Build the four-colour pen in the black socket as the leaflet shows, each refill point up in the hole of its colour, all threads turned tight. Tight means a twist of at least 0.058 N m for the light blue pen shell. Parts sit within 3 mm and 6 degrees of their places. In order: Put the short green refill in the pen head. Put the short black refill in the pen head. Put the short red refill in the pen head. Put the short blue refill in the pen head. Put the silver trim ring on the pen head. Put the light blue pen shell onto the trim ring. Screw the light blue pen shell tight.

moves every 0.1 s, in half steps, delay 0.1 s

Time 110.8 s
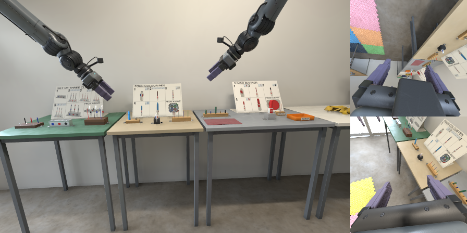C513 R542500471435565539526470592094e609394401 L421521459562575525481483597094e344417398

hold
B500500498
B499502491
B498503482
B497505473
B496506465
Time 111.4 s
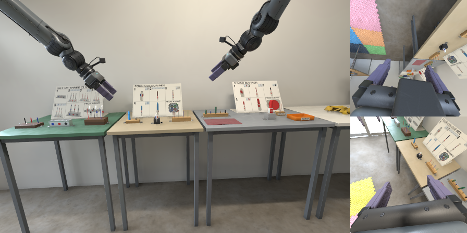C513 R545500467436565542529470591094e610394397 L424521460563575523485483597094e345417401

B495508458
B495509451
B494510444
B493512437
B493513433
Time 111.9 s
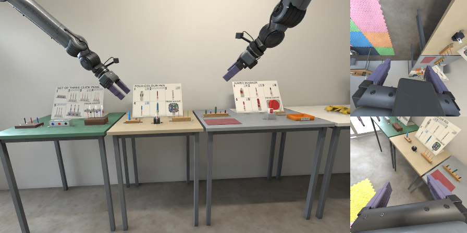C513 R560500449445565553546470584094e610394370 L440521464566575511503483599094e350417419

B493513429
B492514425
B492514422
B492515421
B492515420
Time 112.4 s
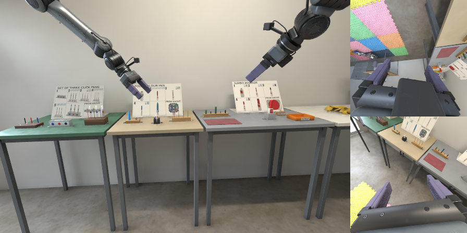C513 R575500416462565566568470567094e601394327 L464521465566575491531483594094e365417447

B492515421
B492514423
B492514425
B492513427
B493513432
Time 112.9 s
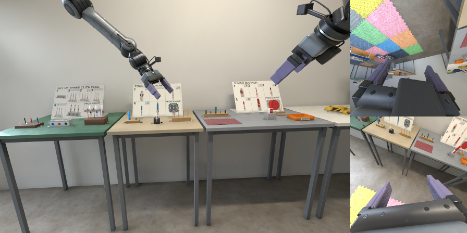C513 R580500378484565575585470544094e579394285 L489521458560575472558483580094e389417470

B494512437
B494510443
B494509449
B495508457
B496507465
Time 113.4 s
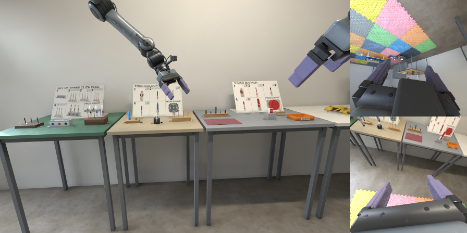C513 R577500352500565576592470526094e553394258 L505521449553575460573483566094e413417483

B497505473
B498503481
B499502489
hold
hold
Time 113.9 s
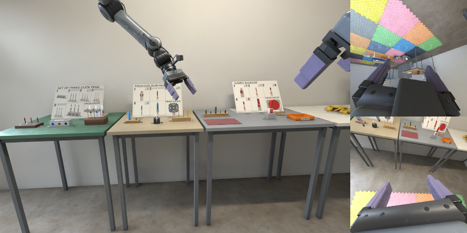C513 R574500340507565576594470517094e541394250 L511521444549575455579483559094e423417487

hold
hold
hold
R500504500 L500504500
R500512500e500512500 L500512500e500512500
R500522500e499522498 L500522500e498522501
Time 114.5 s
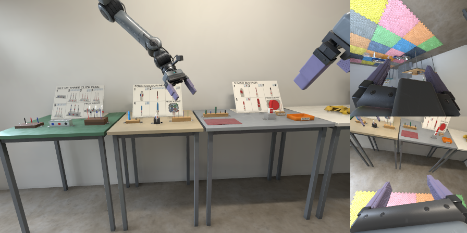C513 R574501340507565576594470517094e541394250 L511522444549575455579483559094e423417487

R500530500e499530498 L499530498e498532501
R500536500e500536500 L500536500e500536500
R500544500e501542502 L500544500e502542499
R500552500e503548505 L500552500e503548497
R500550500e502546504 L500550500e503546497
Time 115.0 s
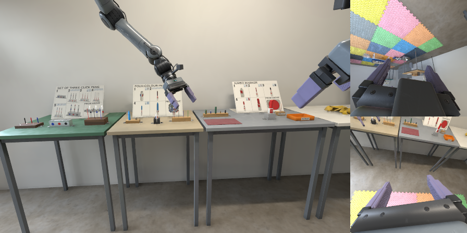C513 R574511340507565576594470517094e541403250 L511532444549575455579483559094e423426486

R500542500e500542500 L500542500e502540499
R500538500e499538498 L501538502e500538500
R500536500e499536498 L500536500e498538501
R500538500e500538500 L500538500e500538500
R500538500e500538500 L501538502e500538500
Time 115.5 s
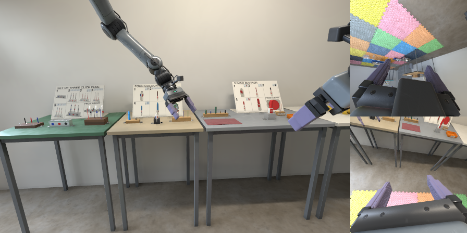C513 R574522340507565576594470517094e541415251 L511543444549575455579483559094e423438486

R500536500e499536498 L500536500e498536501
R500536500e499536498 L500536500e498536501
R500536500e499536498 L500536500e498536501
R500538500e500538500 L500538500e500538500
R500538500e500538500 L500540500e500538500
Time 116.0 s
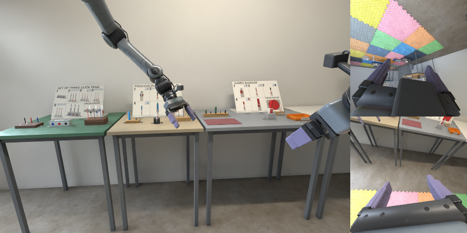C513 R574533340507565576594470517094e541426251 L511554444549575455579483559094e423449486

R500538500e500538500 L500538500e500538500
R500536500e499536498 L500534500e498536501
R500538500e500538500 L500538500e500538500
R500540500e500540500 L500540500e500540500
R500540500e500540500 L500540500e500540500
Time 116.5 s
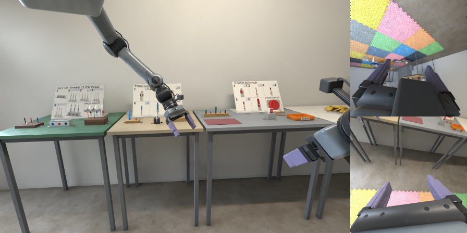C513 R574544340507565576594470517094e541437251 L511566444549575455579483559094e423459486

R500538500e500538500 L500538500e500538500
R500536500e499536498 L500536500e500536500
R500536500e500536500 L500536500e500536500
R500536500e500536500 L500536500e500536500
R500536500e500536500 L500536500e500536500
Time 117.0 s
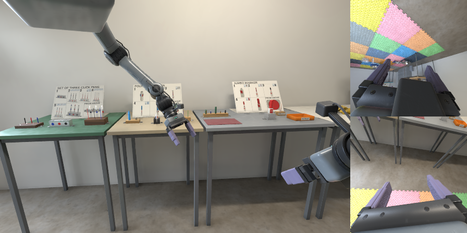C513 R574555340507565576594470517094e541447251 L511576444549575455579483559094e423470486

R500536500e500536500 L500536500e500536500
R500532500e499534498 L500532500e499534503
R500526500e497532495 L500526500e495532504
R500518500e497522495 L501518502e495524504
R500510500 L500508500
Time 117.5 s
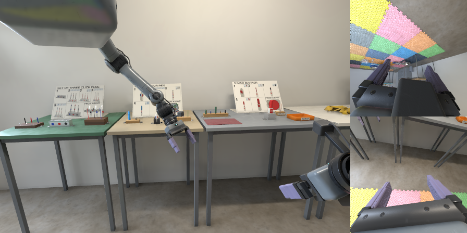C513 R574564340507565576594470517094e541457250 L511585444549575455579483559094e423480487

L500502500
hold
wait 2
R500500500
L502500499
L507498497497494499500
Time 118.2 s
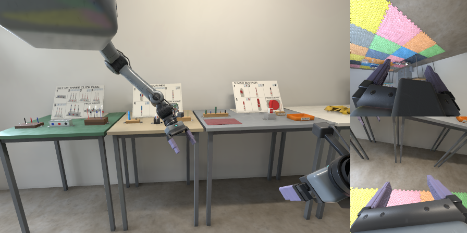C513 R574564340507565576594470517094e541458250 L511585444549575455579483559094e423481487

L517494494493486499500
L525490493488480499500e491518489
L534484493484472499500e484524485
L540482495481464498500e479528483
L543476502477456497500e474530481
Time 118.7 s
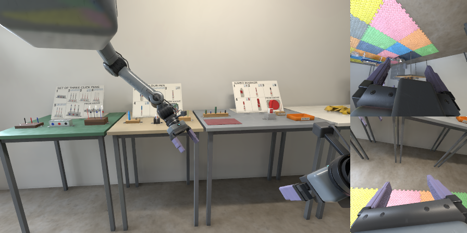C513 R574564340507565576594470517094e541458250 L517583443557570457569488572094e421484485

L541472512473450499500e470532478
L540470526471444498500e464532475
L534472541468440497500e461534472
L524472557465438496500e455530470
L511472572465436496500e453528469
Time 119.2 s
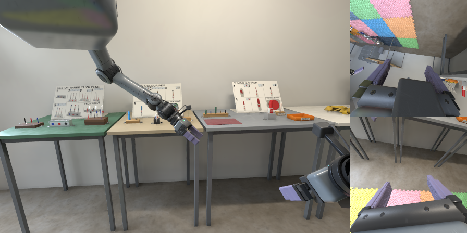C513 R574564340507565576594470517094e541458250 L528575448575560473526511596094e412493478

L499476584465436496500e450524468
L486480590467436495500e452520467
L475484593469440494500e453516469
L464488594472444493500e454512473
L458490590477450493500e458508475
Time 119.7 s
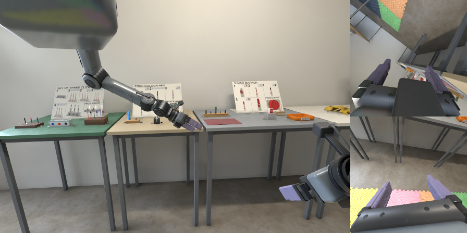C513 R574564340507565576594470517094e541458250 L526569471585553504469543585094e399499470

L457490579480456494500e463506477
L461492564484464494500e471504480
L469494547489474496500e478502486
L479496532495482498500
L490498516
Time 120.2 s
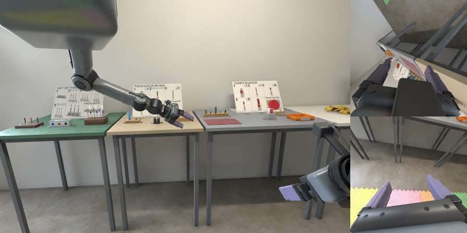C513 R574564340507565576594470517094e541458250 L515566491582551527444558559094e389500464

L497500503499498498500
hold
hold
hold
L503498501500498500500
L508492507497494497500
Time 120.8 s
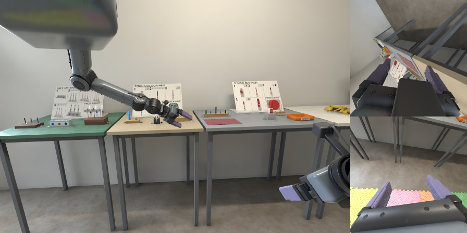C513 R574564340507565576594470517094e541458250 L514566493581551530442560556094e388500464

L518482516489484490500
L527474525483472482500e515532467
L528466533475464474500e520544451
L524464544466454469500e525548444
L516464554462448465500e532548439
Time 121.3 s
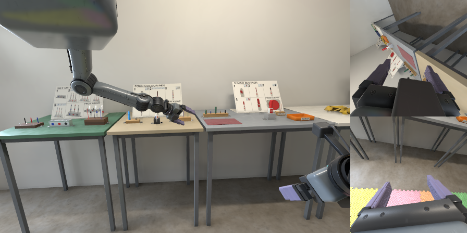C513 R574564340507565576594470517094e541458250 L519560499580545539442574535094e391506457

L504470556459444464500e535548433
L489482553457444463500e537544428
L478494548457446465500e538538430
L469506538462450469500e536530435
L469512528466458474500e533522443
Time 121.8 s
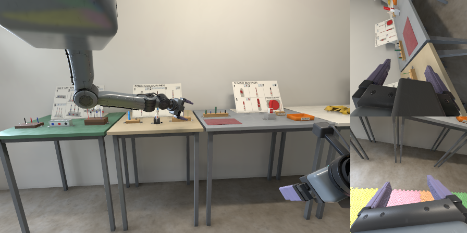C513 R574564340507565576594470517094e541458250 L518554514568539562469592476094e401519439

L473514519473466479500e527516454
L481512511483478486500e519510469
L489506505492490493500
L496502502497496499500
hold
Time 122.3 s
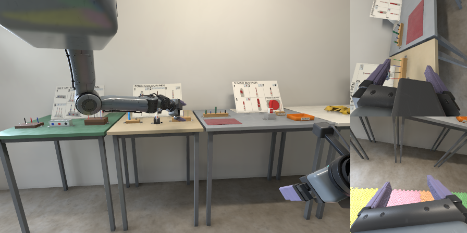C513 R574564340507565576594470517094e541458250 L512557518557543570494587451094e407523429

hold
L500500500
L499498503500500500500
L498492519497492493500
L494480545490478483500
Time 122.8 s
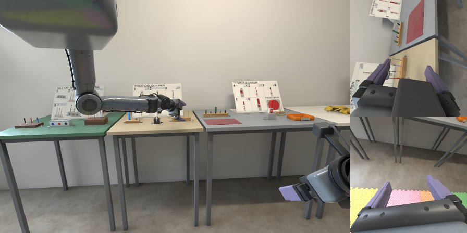C513 R574564340507565576594470517094e541458250 L512557519556544570495586450094e408523429

L490472570481464473500e561508490
L484470584472452462500e586506485
L477478585462442451500e601500485
L475496571457438445500e610492485
L484514547453440445500e612486481
